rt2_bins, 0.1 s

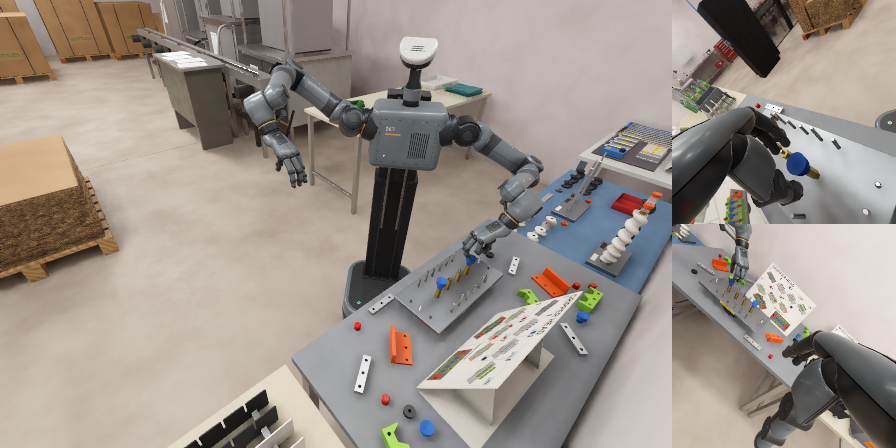R 453 -380 406, 1 1 -100, 58 82 1, 96, tips 17 -13 122, 29 106 123, 6 107 125, -18 107 121. L 453 269 171, -1 1 -100, -34 94 2, 48, tips 17 -14 124, 26 -79 125, 6 -79 125, -13 -40 66. Base. Camera 1324 -111 898, -79 -10 -61, -15 99 2

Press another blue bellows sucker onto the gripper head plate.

0 128 128 128 128 128 128 0 128 128 128 128 128 128 128 128 128 128 128 128 131 139 130 128 129 141 127 128 128 128 128 128 128 128 128 128 128 128 128 128 128 128
